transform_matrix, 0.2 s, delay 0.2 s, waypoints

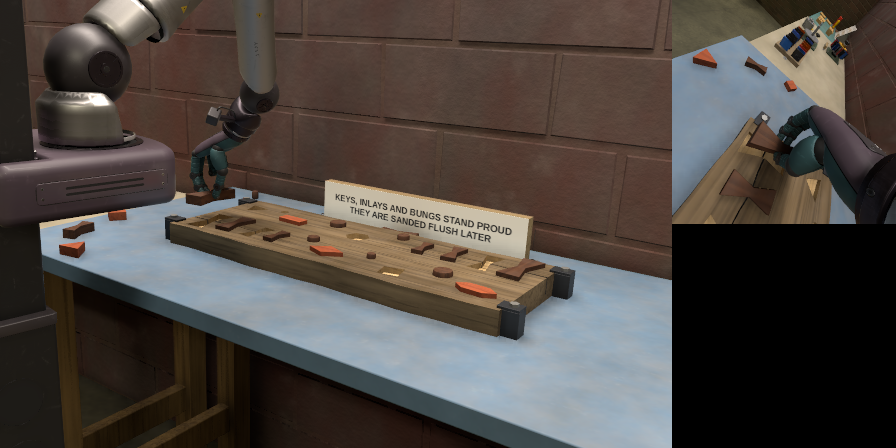R 426 247 104, -1 0 -100, -24 97 0, 13, tips 15 33 124, 23 62 125, 6 61 125, -10 43 56, -22 42 51. Base. Camera -400 -976 444, 67 69 -27, 72 -69 3
matrix: -0.970 -0.243 -0.007 0.426 -0.243 0.970 -0.002 0.247 0.007 -0.001 -1.000 0.104; gripper: 0.013; thumb: 0.015 0.033 0.124; index: 0.023 0.062 0.125; middle: 0.006 0.061 0.125; ring: -0.010 0.043 0.056; little: -0.022 0.042 0.051
base: 0.000 0.000 0.000

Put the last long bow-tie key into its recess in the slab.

matrix: -0.970 -0.242 0.000 0.426 -0.242 0.970 0.000 0.246 0.001 0.000 -1.000 0.097; gripper: 0.000; thumb: 0.018 0.062 0.111; index: 0.021 0.048 0.120; middle: 0.005 0.047 0.119; little: -0.021 0.042 0.051
base: -0.001 0.000 0.000
